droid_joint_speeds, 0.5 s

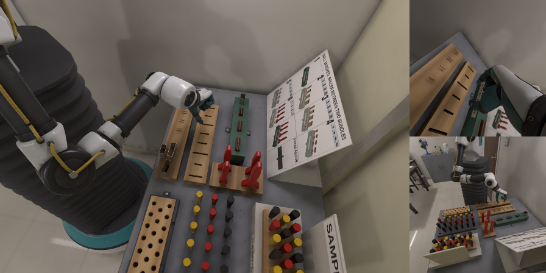R joints -13 29 114 29 -58 -30, 400 -336 95, 19 -26 -95, 82 58 0, 29, tips 15 16 124, 15 77 125, 7 44 74, -10 40 66, -21 39 60. Torso joints 450. Base. Camera 14 -706 704, 43 39 -81, 70 -71 3

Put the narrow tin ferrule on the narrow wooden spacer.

[-0.80, 0.17, 0.37, -0.39, 0.48, 0.38, 0.70, 0.000, 0.000, 0.000, 0.000, 0.000, 0.000, 0.000, 0.000, 0.000, 0.000, 0.000, 0.000, 0.000, 0.000, 0.000, 0.000, 0.000, 0.000, 0.000]
